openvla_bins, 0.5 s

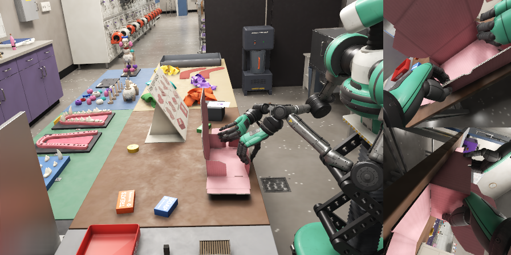R 136 47 1430, -89 40 24, -8 38 -92, 0, tips 15 41 125, 21 53 125, 5 54 125, -13 53 123, -27 51 110. L 214 118 1250, 0 91 41, 100 1 -4, 4, tips 14 -38 123, 21 -58 122, 5 -56 125, -12 -55 121, -27 -58 109. Base. Camera 1476, -5 -91 -40

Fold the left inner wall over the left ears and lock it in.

128 128 128 128 128 128 0 128 128 128 128 128 128 128 128 128 128 128 128 128 128 128 125 118 109 128 128 128 43 128 143 131 128 120 129 127 115 131 128 120 128 128 121 128 128 128 128
